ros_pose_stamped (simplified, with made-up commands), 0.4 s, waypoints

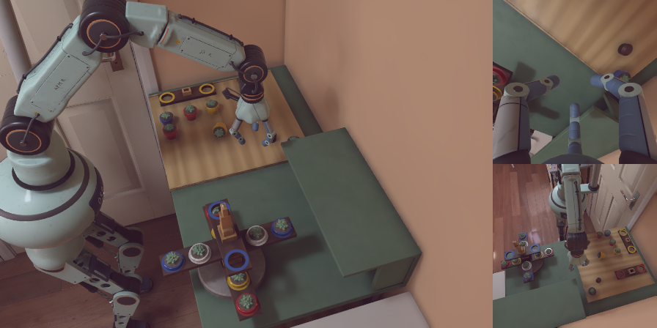R 556 15 175, 0 0 -100, 96 30 0, 56, tips 0 -35 146, 31 18 146, -32 18 146. Base. Camera 473 -900 1130, 4 65 -76, 99 -11 -4
pose: {position: {x: 0.5557, y: 0.0146, z: 0.1750}, orientation: {x: 0.594, y: 0.805, z: 0.000, w: 0.000}}
gripper: {position: 0.0559}
thumb: {thumb_x: 0.0000, thumb_y: -0.0354, thumb_z: 0.1461}
index: {index_x: 0.0313, index_y: 0.0179, index_z: 0.1463}
middle: {middle_x: -0.0317, middle_y: 0.0180, middle_z: 0.1464}
base: {forward: 0.0000, left: 0.0000, turn_left: 0.000}

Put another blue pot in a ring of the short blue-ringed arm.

pose: {position: {x: 0.6784, y: 0.1011, z: 0.1036}, orientation: {x: 0.656, y: 0.755, z: 0.004, w: -0.002}}
gripper: {position: 0.0562}
thumb: {thumb_x: 0.0000, thumb_y: -0.0363, thumb_z: 0.1461}
index: {index_x: 0.0318, index_y: 0.0185, index_z: 0.1463}
middle: {middle_x: -0.0315, middle_y: 0.0178, middle_z: 0.1464}
